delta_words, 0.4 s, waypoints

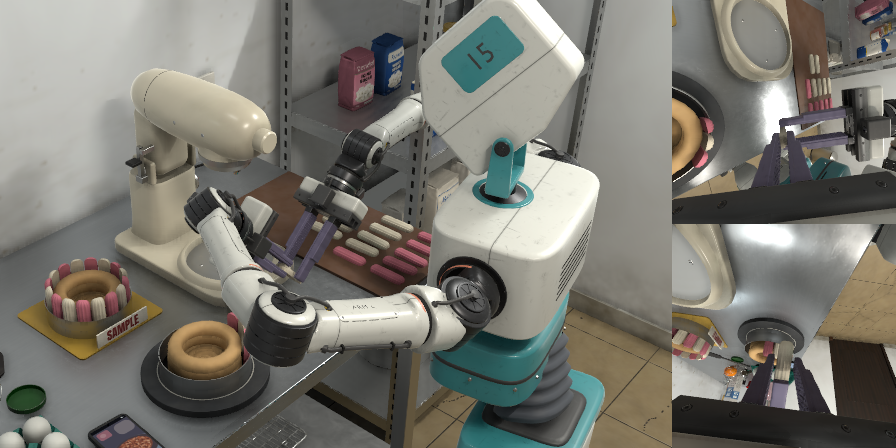R -44 1052 1495, -47 67 -58, 77 0 -63, 32. L -63 1028 1473, 42 75 52, 48 -67 57, 12. Camera 1204, 2 54 84, 100 -3 0

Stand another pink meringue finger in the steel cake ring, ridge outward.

R right 26 up 12 away 49 tipaway 10 ccw 8 tipleft 2 L left 4 down 1 near 8 cw 4 tipleft 4 close 1
